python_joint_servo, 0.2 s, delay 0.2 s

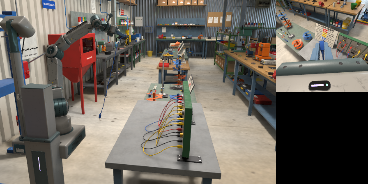R joints 146 -36 56 76 62 61 -26, 467 -336 692, 59 -69 -42, -76 -65 0, 12. Torso joints 511. Base. Camera -1270 -734 773, 95 16 -28, 16 -99 0
arm.servo_j([2.545, -0.627, 0.978, 1.333, 1.086, 1.068, -0.462])
arm.gripper.move(0.012)
torso.move(0.511)
base.move(0.000, 0.000, 0.000)

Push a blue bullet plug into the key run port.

arm.servo_j([2.545, -0.625, 0.976, 1.333, 1.086, 1.068, -0.464])
arm.gripper.move(0.000)
base.move(0.110, -0.010, -0.192)
